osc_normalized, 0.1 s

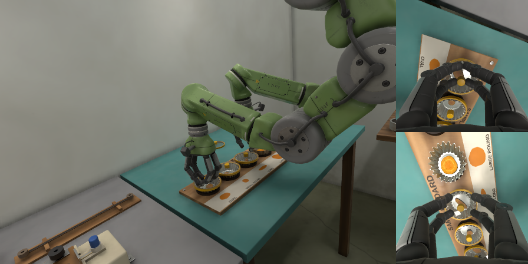R 413 -13 85, -2 -9 -100, -98 22 0, 33, tips 18 -25 147, 18 25 146, -18 25 146, -18 -25 146. L 413 234 56, -1 8 -100, 95 30 1, 0, tips 19 9 144, 18 -6 143, -18 -16 144, -18 13 144. Base. Camera -81 623 413, 74 -60 -30, -66 -74 -15

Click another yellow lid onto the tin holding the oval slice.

[0.007, 0.002, -0.004, 0.000, 0.000, 0.000, 0.47, 0.000, 0.000, 0.000, 0.000, 0.000, 0.000, 0.000, 0.000, 0.000, 0.000, 0.000, 0.000, 0.006, 0.001, 0.059, 0.000, 0.000, 0.000, 1.00, 0.000, 0.000, 0.000, 0.000, 0.000, 0.000, 0.000, 0.000, 0.000, 0.000, 0.000, 0.000, 0.000, 0.000, 0.000]
